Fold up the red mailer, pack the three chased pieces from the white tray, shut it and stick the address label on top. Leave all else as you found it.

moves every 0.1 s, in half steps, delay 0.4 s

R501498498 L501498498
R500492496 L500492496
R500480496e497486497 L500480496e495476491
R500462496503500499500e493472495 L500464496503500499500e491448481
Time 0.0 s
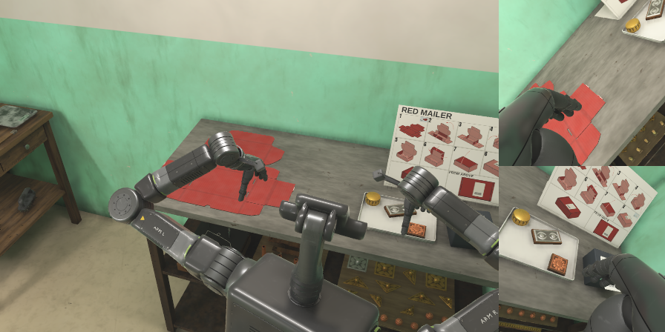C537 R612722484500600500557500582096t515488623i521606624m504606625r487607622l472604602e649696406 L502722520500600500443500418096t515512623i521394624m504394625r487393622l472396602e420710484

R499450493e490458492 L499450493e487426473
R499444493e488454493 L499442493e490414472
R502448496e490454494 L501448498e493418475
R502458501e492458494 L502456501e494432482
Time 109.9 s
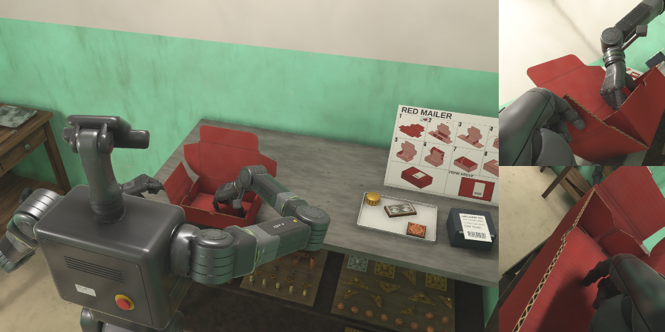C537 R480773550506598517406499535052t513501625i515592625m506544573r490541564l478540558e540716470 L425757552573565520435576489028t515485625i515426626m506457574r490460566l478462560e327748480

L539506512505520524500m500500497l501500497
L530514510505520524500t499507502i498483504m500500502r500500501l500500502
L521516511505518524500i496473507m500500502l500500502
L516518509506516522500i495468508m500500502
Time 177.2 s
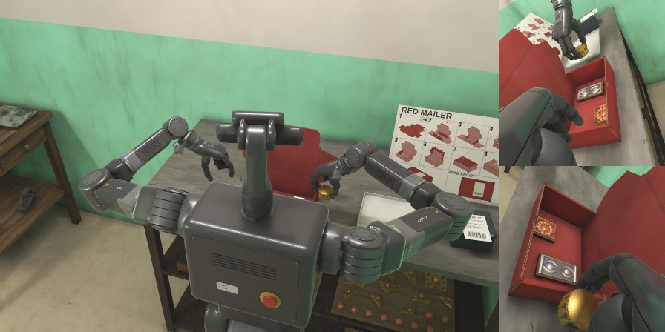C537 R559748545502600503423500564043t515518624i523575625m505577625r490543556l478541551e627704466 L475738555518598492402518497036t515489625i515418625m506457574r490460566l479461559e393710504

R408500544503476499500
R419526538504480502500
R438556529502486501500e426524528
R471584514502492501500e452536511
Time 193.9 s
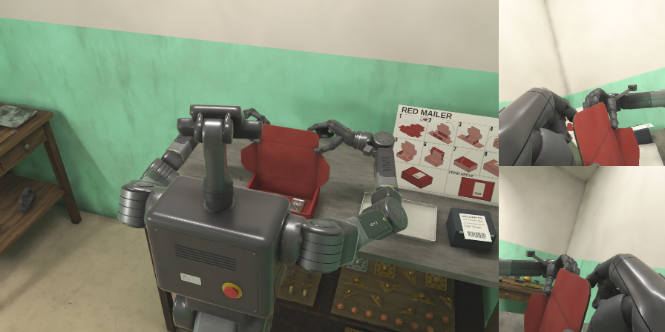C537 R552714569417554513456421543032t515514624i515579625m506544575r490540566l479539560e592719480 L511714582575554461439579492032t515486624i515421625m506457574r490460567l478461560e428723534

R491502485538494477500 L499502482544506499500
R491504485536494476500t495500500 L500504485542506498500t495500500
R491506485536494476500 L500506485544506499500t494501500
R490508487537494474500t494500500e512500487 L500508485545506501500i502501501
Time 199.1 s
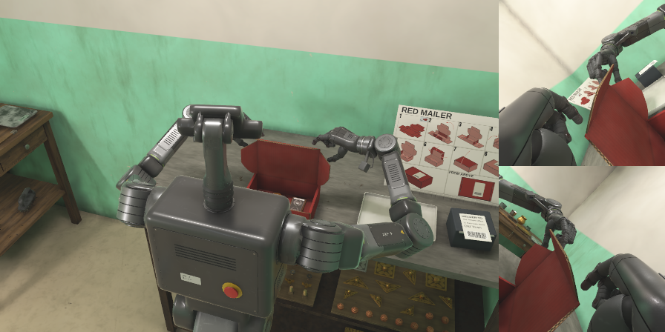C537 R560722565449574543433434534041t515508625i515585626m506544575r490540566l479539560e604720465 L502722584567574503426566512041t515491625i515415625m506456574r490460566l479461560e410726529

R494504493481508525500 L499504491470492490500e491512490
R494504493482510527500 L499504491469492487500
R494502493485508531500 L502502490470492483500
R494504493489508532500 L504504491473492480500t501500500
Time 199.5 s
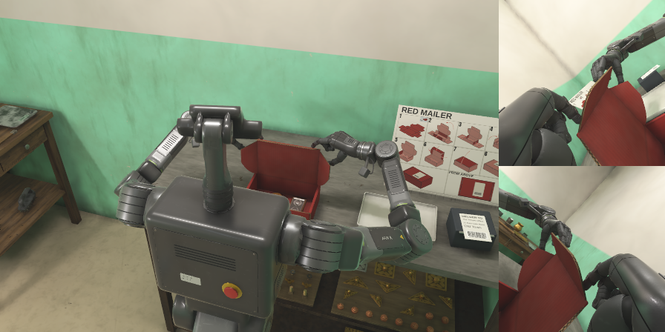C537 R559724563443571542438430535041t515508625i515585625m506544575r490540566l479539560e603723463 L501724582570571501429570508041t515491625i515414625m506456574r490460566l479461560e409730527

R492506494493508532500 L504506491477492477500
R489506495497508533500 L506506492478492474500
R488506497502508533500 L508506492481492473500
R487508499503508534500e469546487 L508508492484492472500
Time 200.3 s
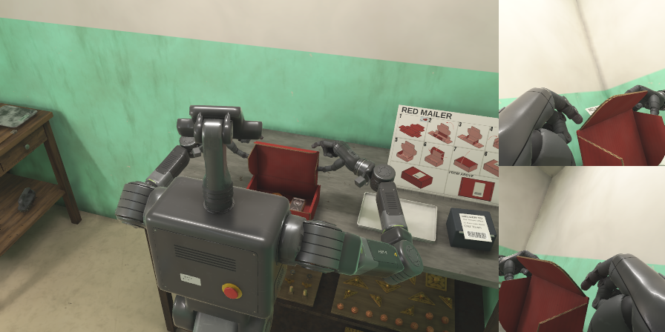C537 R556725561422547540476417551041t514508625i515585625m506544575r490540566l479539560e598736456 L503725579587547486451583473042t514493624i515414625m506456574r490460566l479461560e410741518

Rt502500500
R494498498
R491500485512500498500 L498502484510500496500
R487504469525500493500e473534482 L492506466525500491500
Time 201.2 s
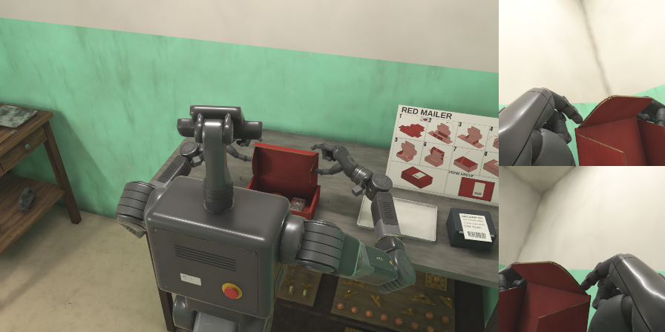C537 R554726559419536546485411543041t515508624i515585625m506544575r490540566l479539560e593743453 L503726575593536490463589474040t515491624i515414625m506456574r490460566l479461560e412748512

R488526467532484490500 L492526466532516490500
R487528469531482489500i501498500 L491528468532518491500
R488528471531482489500t501500500 L493528469532518491500t501501500i501502500
R489530474529484486500i501497500 L494530474531516493500i501503500
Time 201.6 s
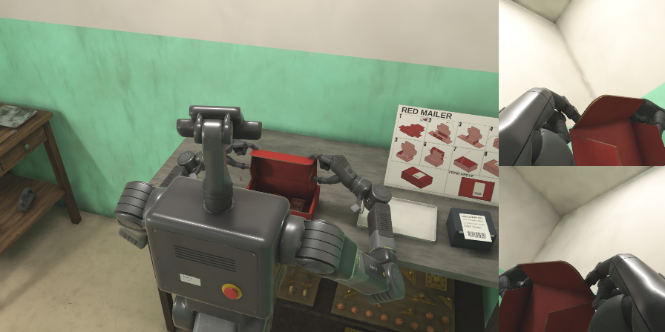C537 R552730551419530551477405519041t516509624i515586625m506544575r490540566l479539560e588749450 L500730567595530494470595498040t515491624i515414625m506456574r490460566l479461560e414753506

R490534477530484484500 L495532476533516494500t500501500
R489536478530482484500t500500501i500497500 L495534476534516497500
R491534481528484484500 L496536479534516497500i500503500
R492526488520488489500i500496500e503490514 L497526486524512499500
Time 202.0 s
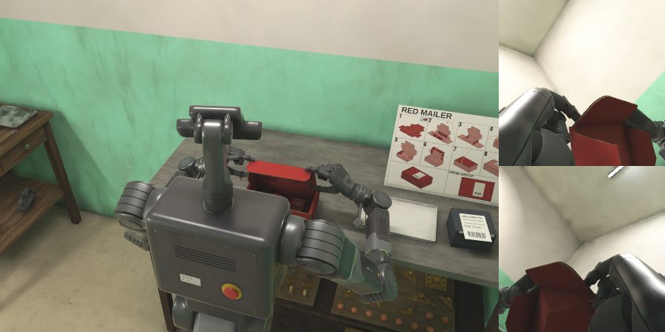C537 R550735544416525548469405493042t516508624i515586625m506544575r490540566l479539560e584751452 L498735560596525489479595524041t516491624i515413625m506456574r490460566l479461560e417754506

R495512496509494495500t500499500i500497500 L500512494511506500500i500504501
Rt499503500i500494500m500500499r500500499l500500499
Rt499509499i500489500m500500497r500500497l500500497 Lt500500501
Rt500515499i501485499l501500497 Lt500499501i500501500
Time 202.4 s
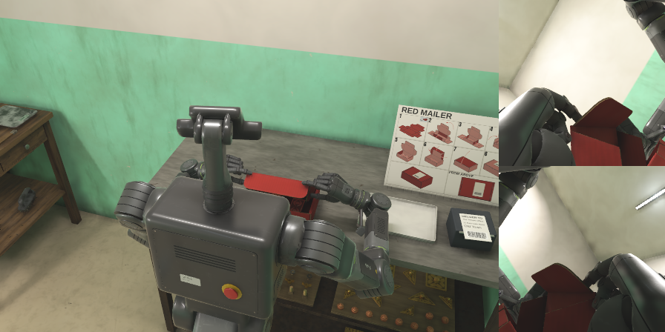C537 R548742539413524543460413470042t516508625i515586625m506544575r490540566l479539560e583750455 L496742555596524485486587548042t516492624i516413625m506456574r490460566l479461560e420753508

Rm500500497r500500497 Lt500494501i500504500m500500499r500500499l500500499
Ri501489499m500500497r500500497l501501497 Lt500488499i500508499m500500497r500500497l500500498
Rt500505500i500492500m500500497r500500497 L501496498t501480498i501515499l501500497
Rt499502500i500495500m500500497r500500497 Lt501479497i501517498m500500497r500500497
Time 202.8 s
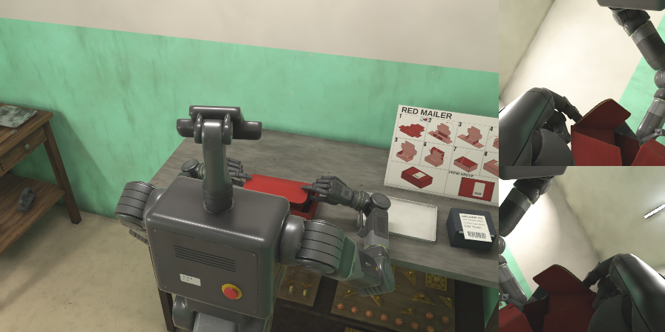C537 R548744538413524542460415466042t516507625i515585625m506544574r490540566l479539560e584749456 L496744555596524483487585552042t515492624i515414626m506456574r490460566l479461560e420753509

Rt499500500i500498500m500500497r500501498l500500498 Lt501490499i501508499m500500497r500500497l501499497
Rt500499500 Lt500491499i500510498m500500497r500500497
Rt500502500i500497500m501500500r499501500l500500501 Lt499496500i500507499m500500497r500500497l500500498
Rt500502500m500500502r499501502 L500500500t500497500i500506500m500500497l500500498
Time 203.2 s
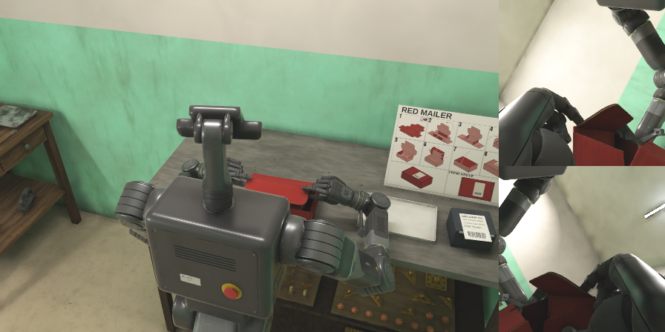C537 R548744539413525542459415466028t516517624i515577625m506544570r490540561l479540555e584749456 L496744555595525483487585552033t515486624i516420625m506456572r490460564l479461558e420753509

Ri500498500m500500503r500500503l500500503 L485486505498496510500t499500500i500503500m500500499r500500499l500500499e471492501
Rt500502500m500500503 L470470509495490524500t500507500i500498500m500500504r500500502l500500502
Rt500501500r500500502l500499502 L473466508494484536500t500512501i500492500m500500506l500500504
Ri500498500m500500502 L487472505492480546500t500512500i500490500m500500506r500499505l500501503
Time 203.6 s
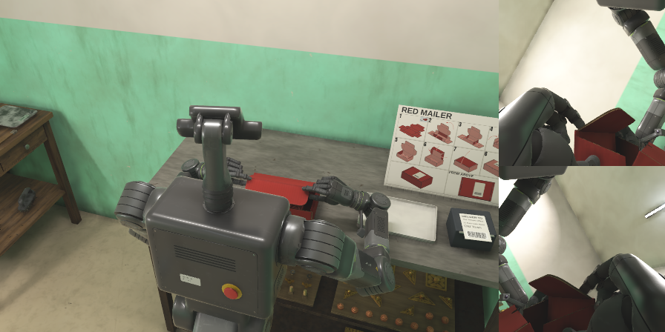C537 R548744539413525542459415466029t515516624i515576625m506544567r490540560l479540554e584749456 L496744555595525483487585552021t516477624i515425625m506456568r490460561l479460555e420753509

Rr500500502 L499478502490478550500t500508500i500494500l500500502
Rl501500501 L503478503490478550500m500500502l500500502
Rm500500501 L503478503490478550500r500500502
L503480503491478548500
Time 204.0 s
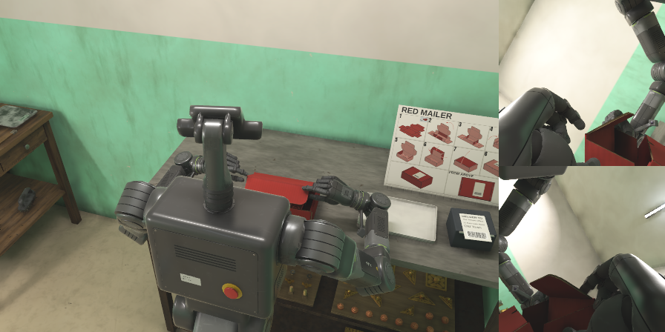C537 R548744539413525542459415466029t515517625i515577626m507544571r490541563l478540557e584749456 L492740557591540489469582548027t515482624i515423625m506457571r490460562l479460556e411750509

L505480504491476548500
L505480504490476550500
L505480504490478550500
L507482505490478550500
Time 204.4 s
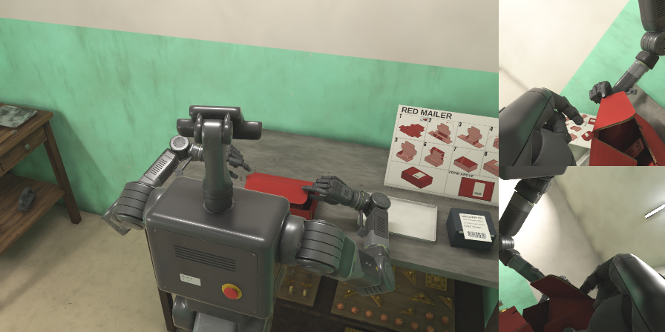C537 R548744539413525542459415466029t515516625i515577626m506544572r490541564l479539558e584749456 L492737558570571498433566534038t515490624i515417625m506457574r490459565l478461559e400741512

L512484503491476548500
Rm500500501 L519484497490470546500
L533486488491460537500
L550490477494452526500
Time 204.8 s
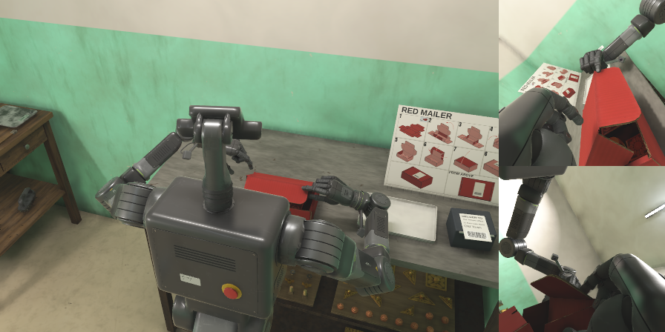C537 R548744539413525542459415466029t515516625i515577626m507544572r490541565l479539558e584749456 L492734560538592502409538517038t515490624i515417625m506457574r490460566l478461559e397729521

L560492471494448519500
L562494469495448517500
L565496468496446516500
L568500465495444511500
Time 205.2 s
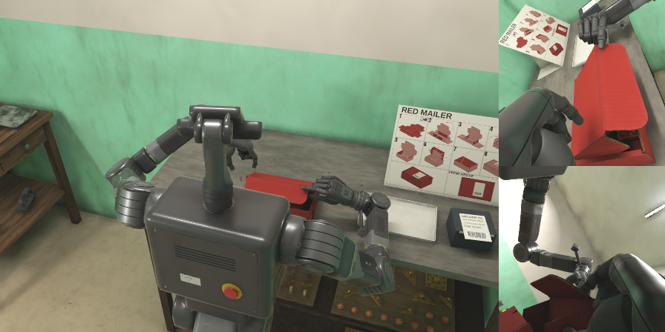C537 R548744539413525542459415466029t515517625i515577626m507544573r490541565l479539558e584749456 L495732559506600500400506493038t515490624i515417625m506457574r490460566l478461559e405719531

L573508459497444507500
L577516454499446502500
L554516464500462500500
L519514480
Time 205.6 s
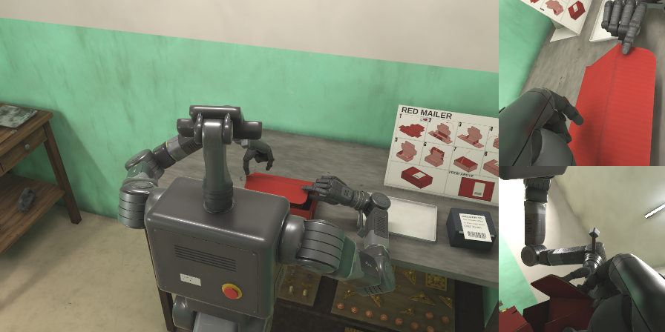C537 R548744539413525542459415466029t515517625i515577626m507544573r490541565l479539558e584749456 L508731553492600495411491455038t515490624i515417625m506457574r490460566l478461559e420715537

L497514490
R497496501 L495512491
R519474506498500499500 L496508494
R547446513496502498500
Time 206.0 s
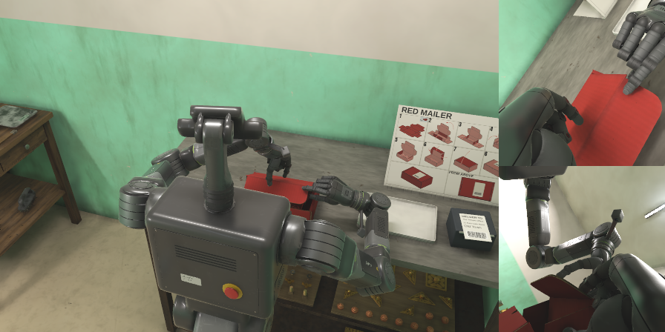C537 R548744539413525542459415466029t515517625i515577626m507544573r490541565l479539558e584749456 L523734544492599491433488427038t515490624i515417625m506457574r490460566l478461559e438716538

R547444528481510494500t499500500i500501500m500500501r500500502l500500501 L499502497
R530462543463518491500t499494500i500508500 L499500497
R516478545454522490500t500491500i500510500r500500501l500500501 L497500497500500500500
R508488542453524489500
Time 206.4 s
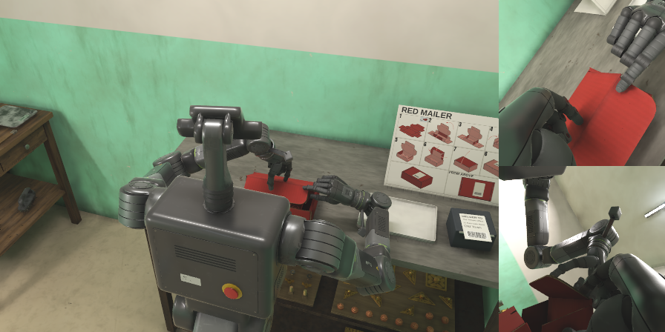C537 R550742539413525542459415466028t516516625i515575626m507544573r490541565l479539558e585748457 L523737543492599491434488426038t515490624i515417625m506457574r490460566l478461559e438718537

R507494542451524488500e530474495
R506496544453524489500t500499500e532466502
R506496544453524489500
R506496544451524488500
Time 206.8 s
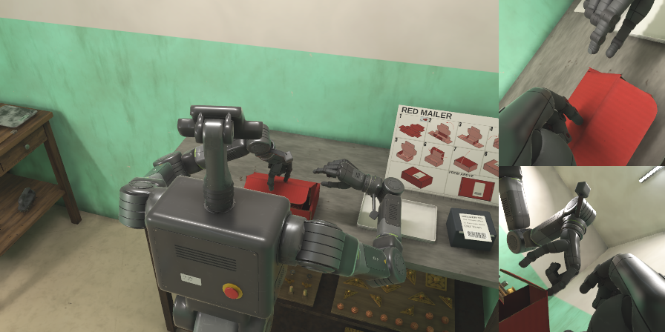C537 R557735546418537543453413487032t515514625i515579626m507544574r490540566l479539559e591743459 L523737543492599491434488426038t515490624i515416625m506457574r490460566l478461559e438718537

R506496544451524488500
R503496545451524488500 Li500502501
R498502547450526490500
R488508551451526493500
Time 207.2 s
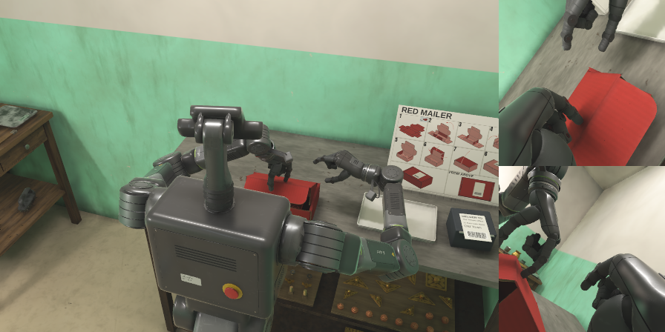C537 R560735557430561538447421531041t515508625i515585626m507544574r490540566l479539559e597736459 L523737543492599491434488426039t515490624i515416625m506457574r490460566l478461559e438718537

R467522558453526498500
R450534564454528501500 Li501501500
R437542565457530504500
R431546562462528504500
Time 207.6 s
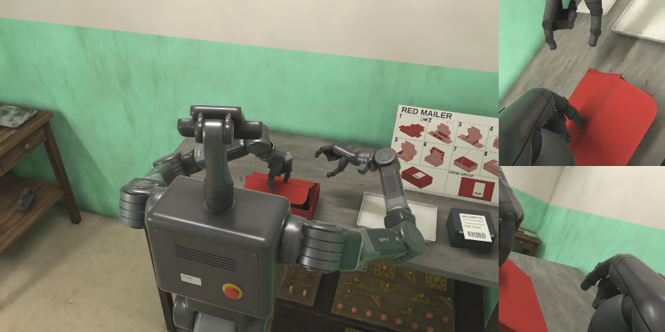C537 R562736566441577522451444567041t515508625i515585626m507544574r490540566l479539559e600726466 L523737543492599491434488426039t515490624i515416626m506457574r490460566l478461559e438718537

R425554551471520503500e440490555
R423558540482514501500e440500547 Li500501499
R421564528491508501500e440514536
R422564522
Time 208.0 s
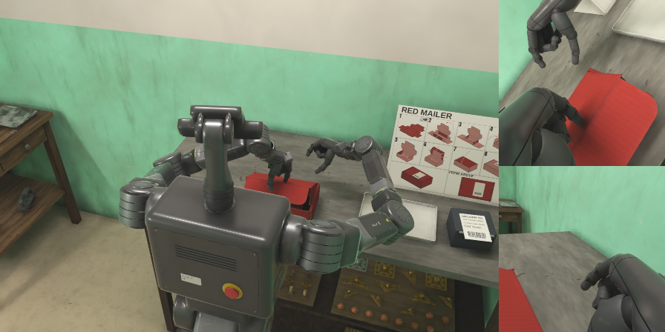C537 R553743579442582506468471590041t515508625i515585626m507544574r490540566l479539559e593719479 L523737543492599491434488426038t515490624i515417626m506457574r490460566l478461559e438718537

R447544513
R477514503
hold
hold
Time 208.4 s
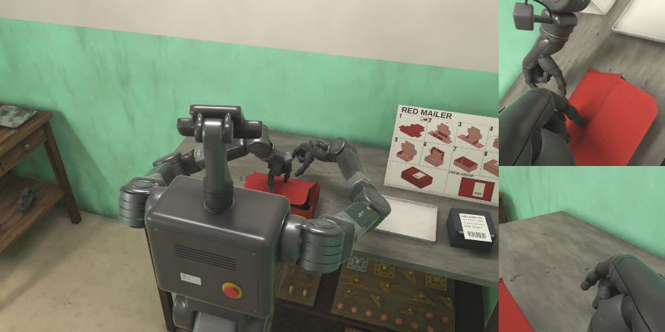C537 R537756589441581499479486597041t515508625i515585626m507544574r490540566l479539559e581719489 L523737543492599491434488426038t515490624i515417625m506457574r490460566l478461559e438718537

R502498496
hold
R499498497 L500500500503500497500i500502501
R497498492 L501502498513500488500
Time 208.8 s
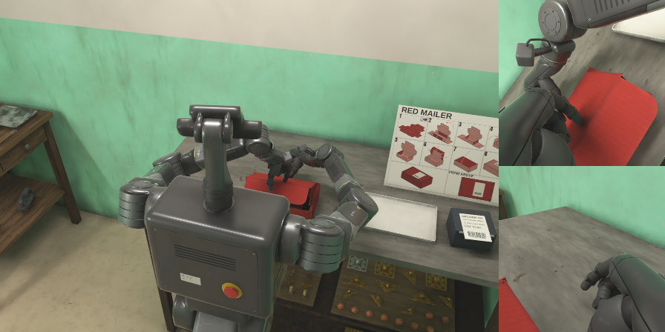C537 R530762591441581499479486597041t515508625i515585626m507544574r490540566l479539559e575721491 L523737543492599491434488426038t515490624i515417625m506457574r490460566l478461559e438718537

R494498489 L501504498523500481500
R495498487 L501506498526502478500
R496496490 L500510500524502478500i500499500
L498514504524500478500
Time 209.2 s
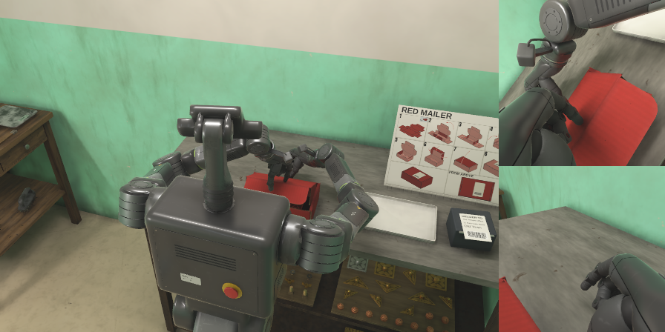C537 R530762591441581499479486597041t515508625i515585626m507544574r490540566l479539559e575722491 L523737543493599492434489426038t515490624i515417625m506457574r490460566l478461559e438718537

R497498497499500502500 L499516508522500479500
Rt501498500 L500516511517500485500e469518487
L503518514510500491500t500498501i500499500
R499498497 L504520517507500494500
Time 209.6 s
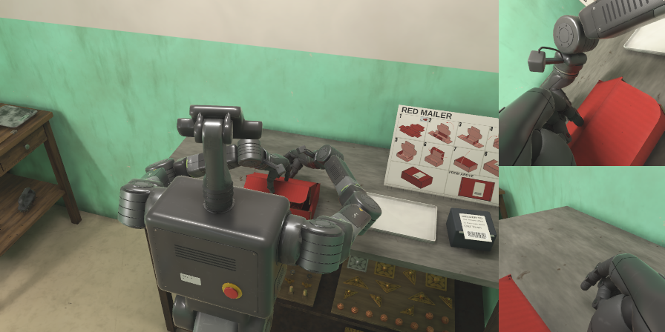C537 R530762589441581499479485597040t514509625i515585626m507544574r490540566l479539559e577723490 L524739544508599510434513426038t515490624i515418626m506457574r490460566l478461559e431723535

Rt502497500 L504522512506500496500t499497501
L501524509506500496500
Rt503497499 L498524504508500492500t499496500
Rt503496499 L493524495513498488500t499495500
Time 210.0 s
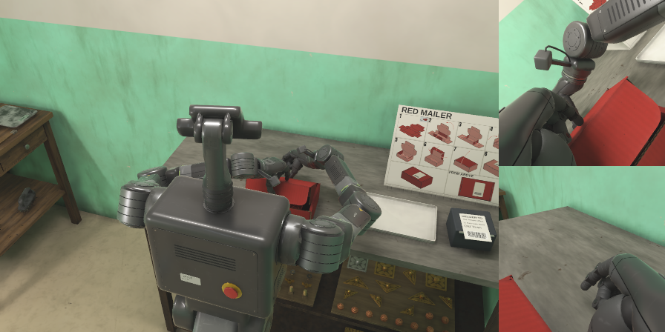C537 R529762589441580499479486597040t514510625i515585626m507544574r490540566l479539559e577723490 L524742547520596522436529429039t515491624i515417626m506457574r490460566l478461559e425728532

L494518489516498487500
L495510491510500491500i500505500
Rt503496500 Lt500494500i501507500m500500498r500500498l501500499
L500500500m500500497r500500497l501500498
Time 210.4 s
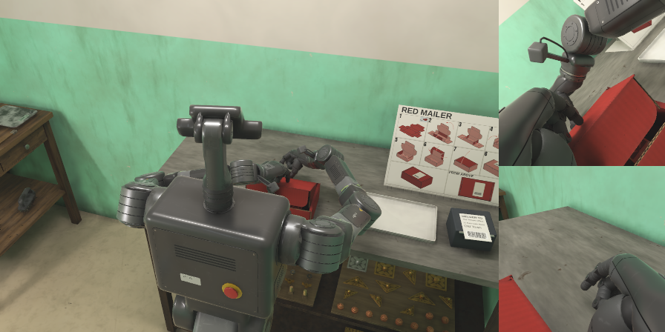C537 R529762589441580499479486597039t514510625i515585626m507544574r490540566l479539559e577723490 L525747549523594525437535430040t516492625i515417626m506457574r490460566l478461559e422731529

Lt500493499i501506499m500500497
Lm500500497r500500498l500500498
Lr500499498
Lm500500498
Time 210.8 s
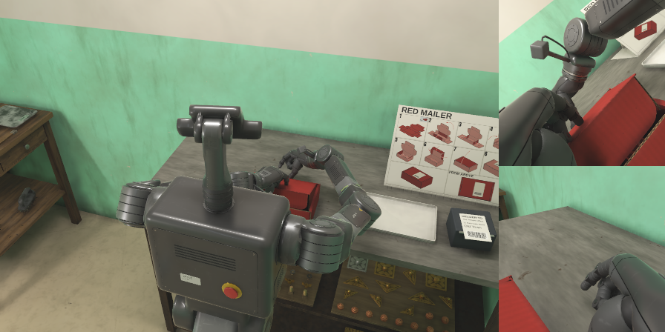C537 R529762589441580499479486597041t515509624i515585626m507544574r490540566l479539559e577723490 L524749547529590532440543433039t516491625i515418626m506456574r490460566l478461559e419735526

L499502497496500505500m500500497r499499498l500499498
L499506493487500512500t500495500i500503500m500500497r499500497
Rt502498501 L497510490480500518500t499497500i500503500l500499498
L499512491479500519500t499499500i500502500r500500499
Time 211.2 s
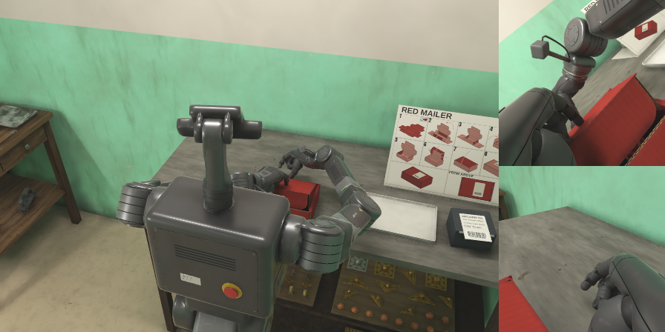C537 R529762589441580499479486597041t515508624i515585626m507544574r490540566l479539559e577723490 L524749548529590532440543433038t516491624i515419625m506456570r490459562l479460556e419735526

L500512494478502521500t498500500i500502500m500500501r500500501l501500501e526476521
L500512496476502521500t499501500m500500502r500500502l501501502
L501510498476500521500t500499500m500500503r500500502
Rt501499500 L502510501479500519500t500500501i500499500m500500506r500500502l500500502
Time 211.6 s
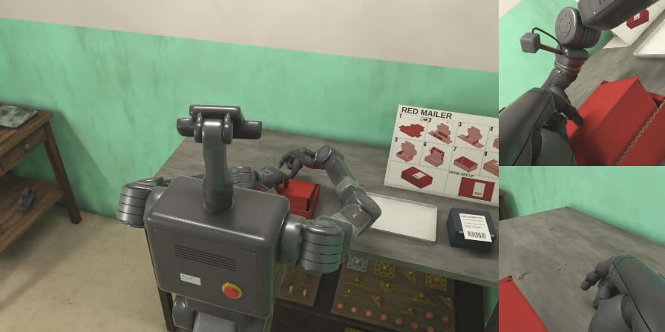C537 R529762589441580499479486597042t515507624i515585626m507544574r490540566l479539559e577723490 L524751546521595523437531429038t516490624i515417625m506456567r490459560l478459554e421733528

Rt501500500 L502510501482500517500t500500501r500500502l500500502
L500510500t500501500r500500502
Rt500500499 L498506499r500500502l500500502
Rt500501499 L499504497i500499501r500500502
